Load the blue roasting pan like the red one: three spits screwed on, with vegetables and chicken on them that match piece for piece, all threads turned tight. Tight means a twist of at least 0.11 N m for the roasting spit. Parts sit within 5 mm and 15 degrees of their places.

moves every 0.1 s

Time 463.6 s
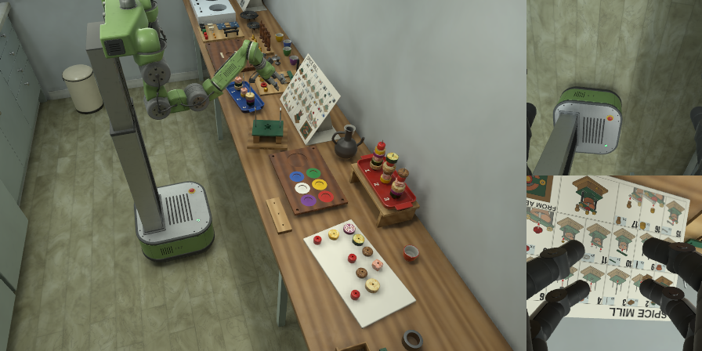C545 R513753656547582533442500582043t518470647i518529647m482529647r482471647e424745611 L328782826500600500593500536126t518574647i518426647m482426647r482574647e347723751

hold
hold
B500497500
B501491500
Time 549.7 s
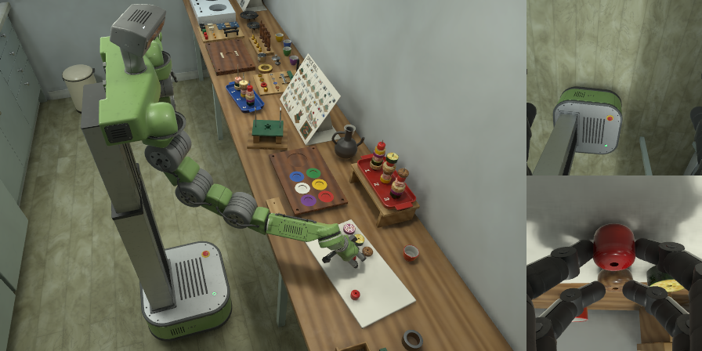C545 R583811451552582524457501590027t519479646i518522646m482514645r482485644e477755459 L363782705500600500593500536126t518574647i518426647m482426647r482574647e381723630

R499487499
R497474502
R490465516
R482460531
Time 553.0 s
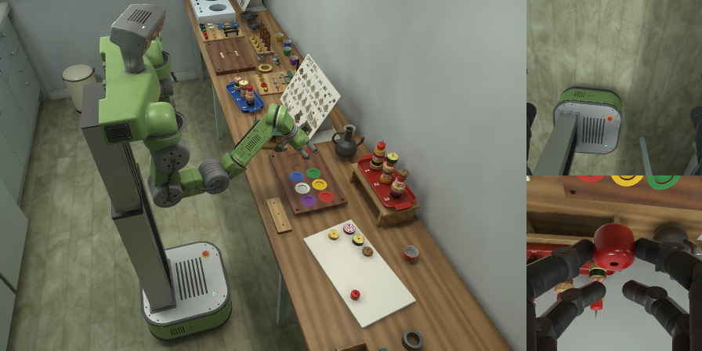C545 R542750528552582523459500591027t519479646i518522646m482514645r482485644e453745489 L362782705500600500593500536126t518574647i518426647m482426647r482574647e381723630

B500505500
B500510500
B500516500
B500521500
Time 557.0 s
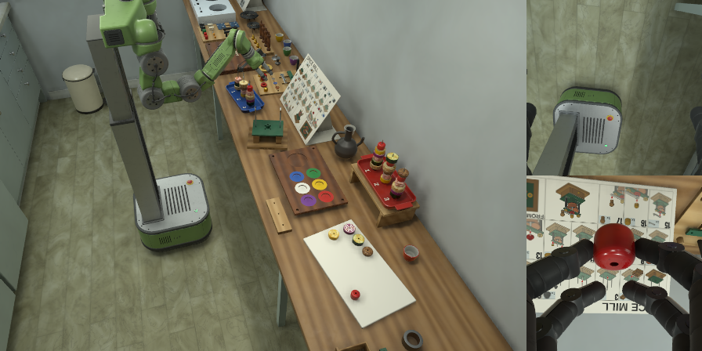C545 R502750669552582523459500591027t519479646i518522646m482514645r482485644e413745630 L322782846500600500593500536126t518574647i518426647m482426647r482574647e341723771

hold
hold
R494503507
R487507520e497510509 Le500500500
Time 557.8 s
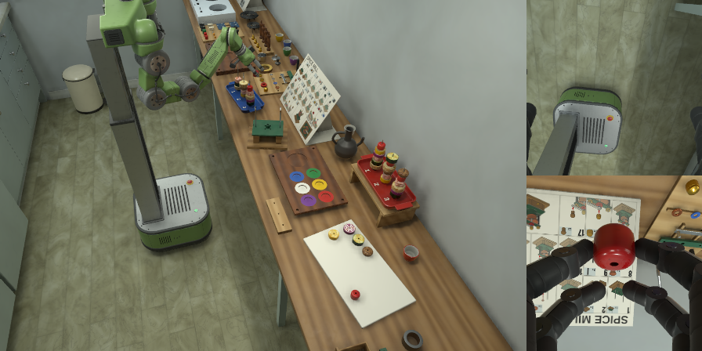C545 R490757691552582523459501591027t519479646i518522646m482514645r482485644e409750636 L322782846500600500593500536126t518574647i518426647m482426647r482574647e341723771

R471517548
R472516548501500500500
R473516547
R475514544
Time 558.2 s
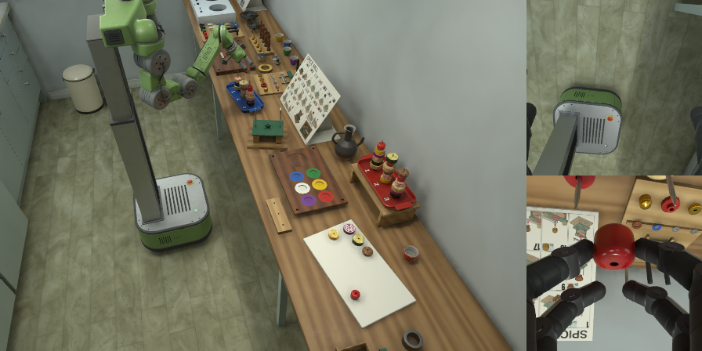C545 R480764710553582523459501591027t519479646i518522646m482514645r482485644e405751644 L322782846500600500593500536126t518574647i518426647m482426647r482574647e341723770

R480511534
R486507522
R492503510
hold
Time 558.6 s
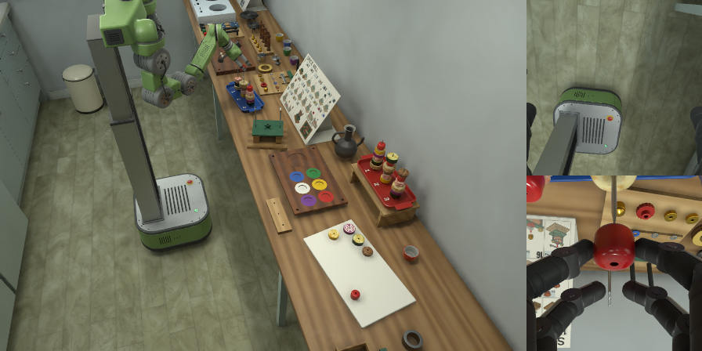C545 R474768722553582523459501591027t519479646i518522646m482514645r482485644e404751649 L322782846500600500593500536126t518574647i518426647m482426647r482574647e341723770

hold
hold
R500504499
R500509499
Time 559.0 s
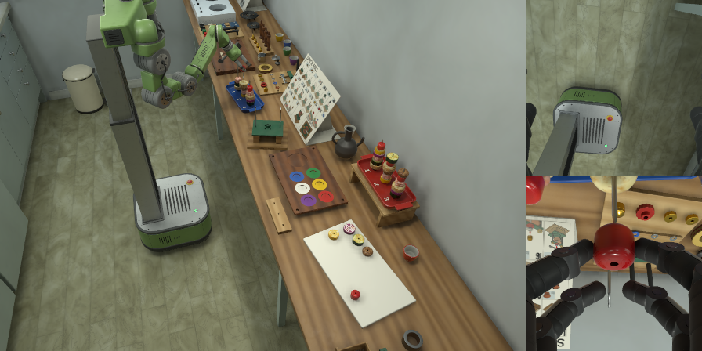C545 R474769722552582523459500591027t519479646i518522646m482514645r482485644e404751649 L322782846500600500593500536126t518574647i518426647m482426647r482574647e341723770

R499511498500501500500
R499511498
R499513499
R499517499
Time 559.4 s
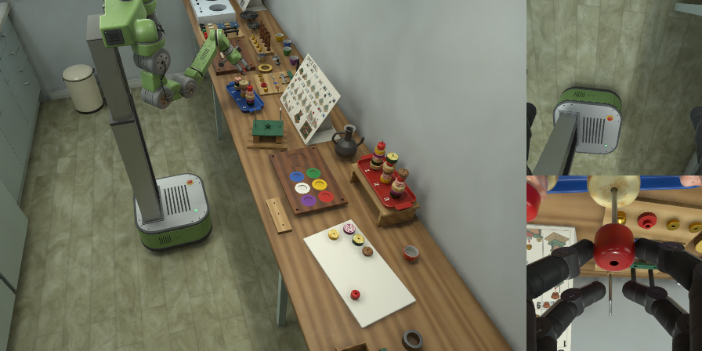C545 R474774722553582523460500592027t519479646i518522646m482514645r482485644e403754648 L322782846500600500593500536126t518574647i518426647m482426647r482574647e341722770

R499523498
R499527498
R499524498
R499516498t500504499i500495499
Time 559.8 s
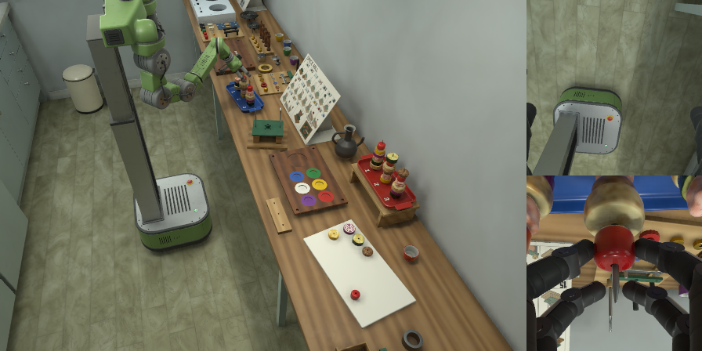C545 R474784722553582523460500592027t518479646i518522647m482514645r482485644e402757646 L322782846500600500593500536126t518574647i518426647m482426647r482574647e341723770

R499508498t500501500i500498500
Rt500499500i500501500m500501500r500499500
Rt500498500m500502500r500498500
Rt500498500i500502500m500503500r500497500
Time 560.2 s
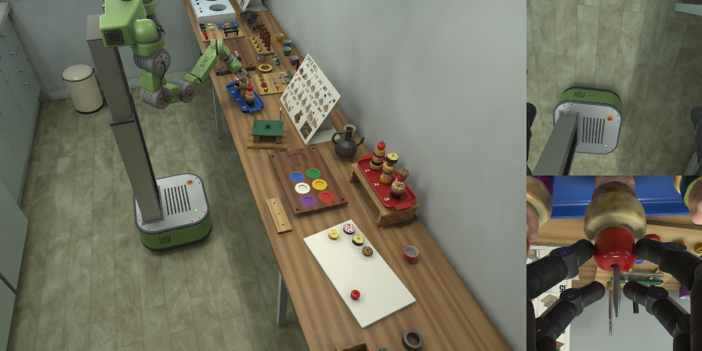C545 R474787722553582523460500592030t518478647i518524647m482515645r482484645e401758645 L322782846500600500593500536126t518574647i518426647m482426647r482574647e341722770

Rt500497500i500502500m500503500r500497500
Rt500495500i500505500m500508501r500493501
Rm500509502r500492502
Ri500502500m500508502r500493502
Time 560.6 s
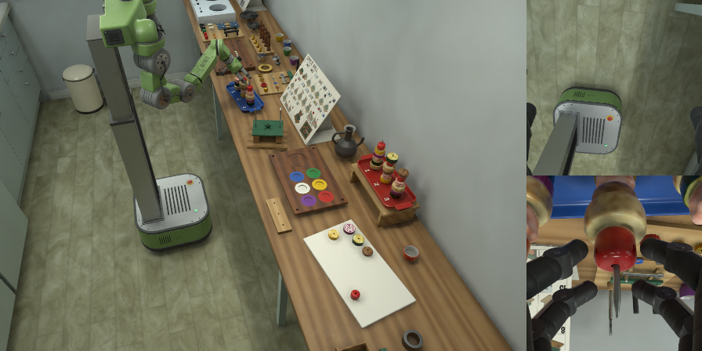C545 R474787722553582523460500592040t518473647i518528647m482523646r482476646e401758645 L322782846500600500593500536126t518574647i518426647m482426647r482574647e341723770

Rm500506501r500495501
hold
Rr500498500
hold
hold
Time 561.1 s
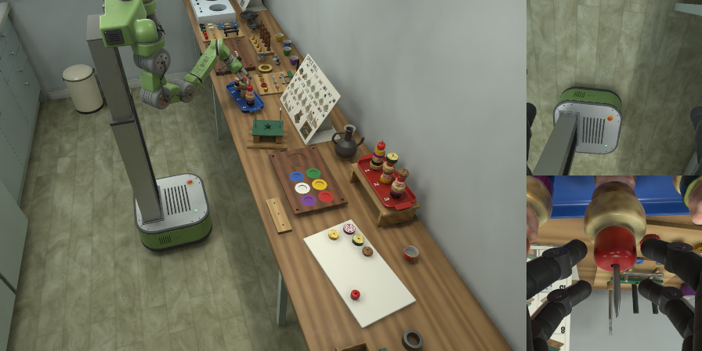C545 R474787722553582523460500592040t518472647i518528647m482528647r482472647e401758645 L322782846500600500593500536126t518574647i518426647m482426647r482574647e341722770

R490494494
R479489488t500497500i500502500m500502500r500497500
R469482480t500492500i500508500m500508500r500492500
R469476471500502500500t500492500m500508500r500492500
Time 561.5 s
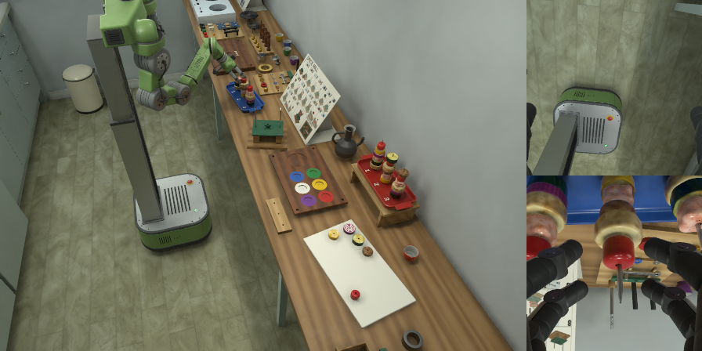C545 R466782717553582523460500591046t518469647i518530647m482530647r482469647e397759640 L322782846500600500593500536126t518574647i518426647m482426647r482574647e341722770

R494475463500504500500e493499483
R524476458499506500500m500503500e505497490
R540478456499508501500e512494496
R543479456500508501500
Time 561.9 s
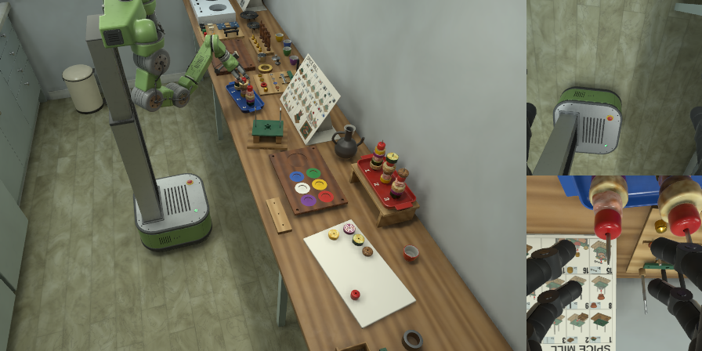C545 R472772700554582519467500594056t518464647i518536647m482536647r482464647e397757635 L322781845500600500593500536126t518574647i518426647m482426647r482574647e341722771

R543478456500508500500
R542478456499508499500
R542477456499508499500
R541478456500508500500
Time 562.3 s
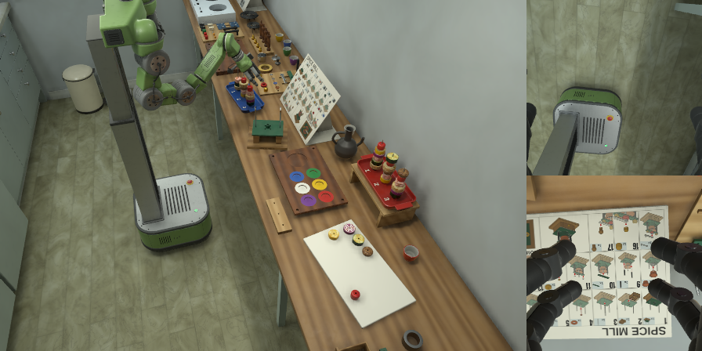C545 R491763681556582512478500598056t518464647i518536647m482536647r482464647e405753633 L322782846500600500593500536126t518574647i518426647m482426647r482574647e341723771

R539479458500508500500
R536482462500507499500
R528485470500505499500
R518490480500504499500
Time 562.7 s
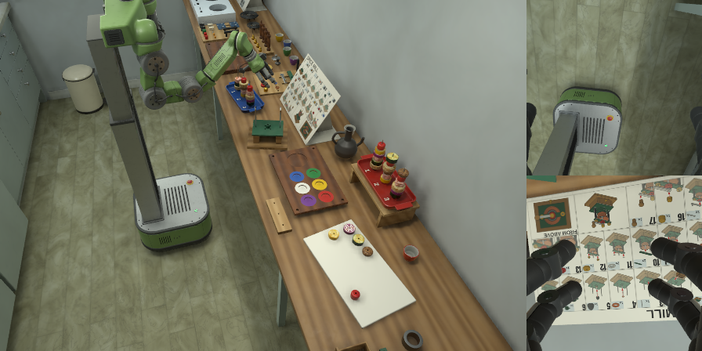C545 R507754664557582507488500599056t518464647i518536647m482536647r482464647e414748632 L322782846500600500593500536126t518574647i518426647m482426647r482574647e341723771

R508494489
hold
hold
hold
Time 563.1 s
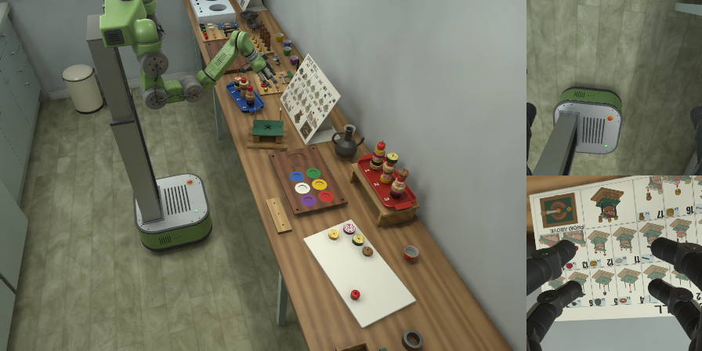C545 R508754662557582506489500599056t518464647i518536647m482536647r482464647e415747632 L322782846500600500593500536126t518574647i518426647m482426647r482574647e341723771

hold
hold
B500498500
B500492500
B500483500
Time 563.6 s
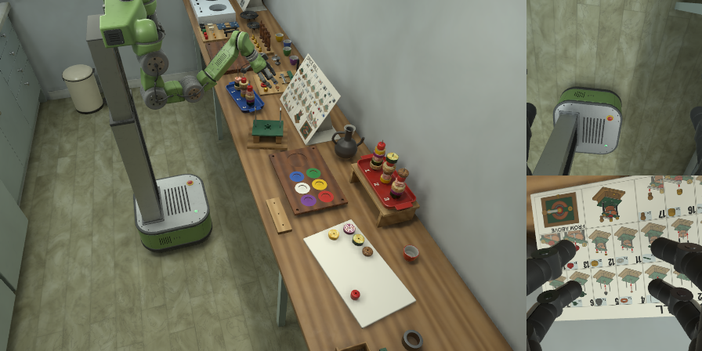C545 R508754662557582506489500599056t518464647i518536647m482536647r482464647e416747630 L322782845500600500593500536126t518574647i518426647m482426647r482574647e342723769

B500474500
B500465500
B500457500
B500450500
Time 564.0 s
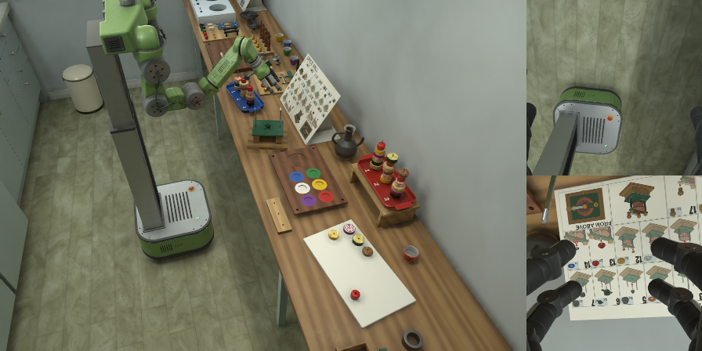C545 R513754645557582506490500599056t518464647i518536647m482536647r482464647e420747616 L327782828500600500593500536126t518574647i518426647m482426647r482574647e346723755

B500444500
B501440500
B501436500
B500433500
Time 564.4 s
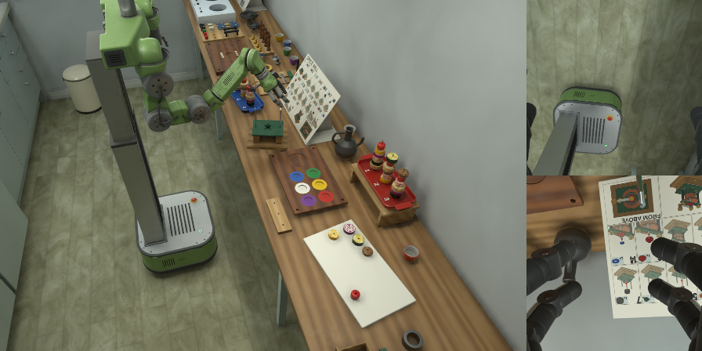C545 R521754619557582506489500599056t518464647i518536647m482536647r482464647e427747592 L335782802500600500593500536126t518574647i518426647m482426647r482574647e353723731

B500431500
R499499497500500500500 B500430499
R499499499 B500430499
B500432500
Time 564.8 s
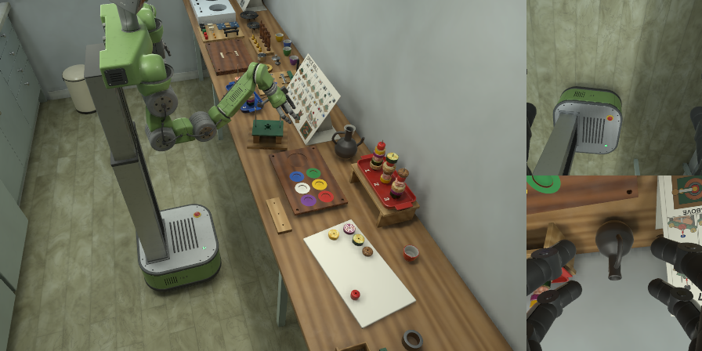C545 R529754589557582506490500599056t518464647i518536647m482536647r482464647e435747563 L343781773500600500593500536126t518574647i518426647m482426647r482574647e361723701

B501436500
B501440500
B500445500
B500451500
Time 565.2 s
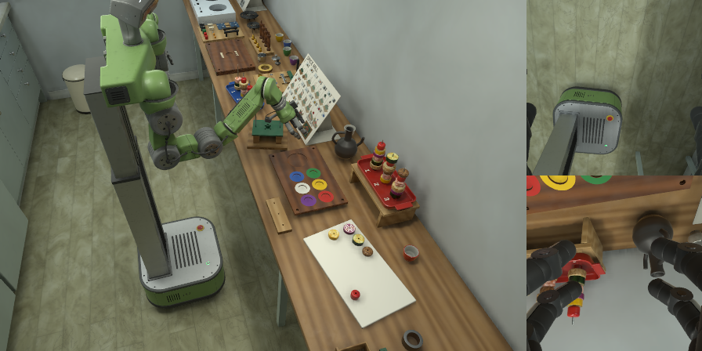C545 R536754567557582506490500599056t518464647i518536647m482536647r482464647e443747537 L350781751500600500593500536126t518574647i518426647m482426647r482574647e368723676

B500458500
B500466500
B500474500
B500483500
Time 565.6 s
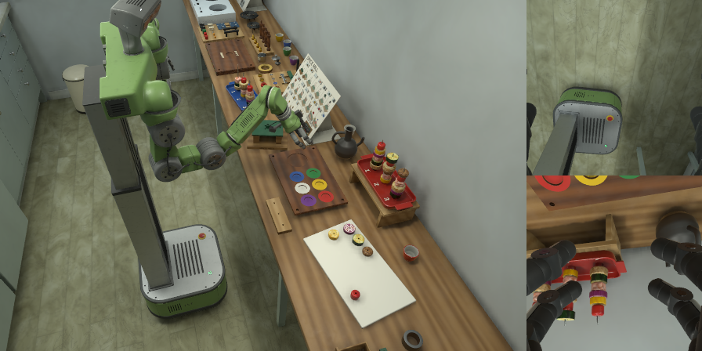C545 R540754551557582506490500599056t518464647i518536647m482536647r482464647e447747522 L354781734500600501593500536126t518574647i518426647m482426647r482574647e373723661

B500491500
hold
hold
R498499500
